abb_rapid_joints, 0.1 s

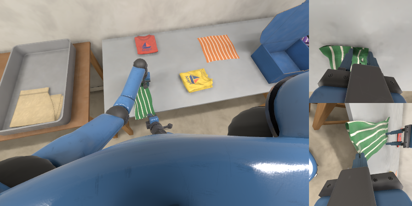R joints -60 -28 115 -42 -60 -18, 337 -34 817, 74 12 -66, 67 -5 74, 3. L joints -27 32 59 0 -87 19, 581 -38 817, 7 -4 -100, -14 -99 3, 45. Torso joints 692. Base. Camera 88 -12 1594, 39 -8 -92, -20 -98 0
T_ROB_R: MoveAbsJ [-59.6,-27.6,114.9,-42.2,-59.6,-17.5], vmax, fine, tool0;
T_ROB_R: g_MoveTo 2.6;
T_ROB_L: MoveAbsJ [-26.8,32.5,58.8,0.1,-86.7,18.7], vmax, fine, tool0;
T_ROB_L: g_MoveTo 44.8;
Set_torso [691.9];
Set_base [0.0,0.0,0.0];

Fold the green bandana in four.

T_ROB_R: MoveAbsJ [-59.7,-27.6,114.9,-42.2,-59.7,-17.5], vmax, fine, tool0;
T_ROB_R: g_MoveTo 3.9;
T_ROB_L: MoveAbsJ [-26.9,31.3,62.4,-0.1,-88.3,17.2], vmax, fine, tool0;
T_ROB_L: g_MoveTo 44.7;
Set_base [0.0,0.1,0.0];
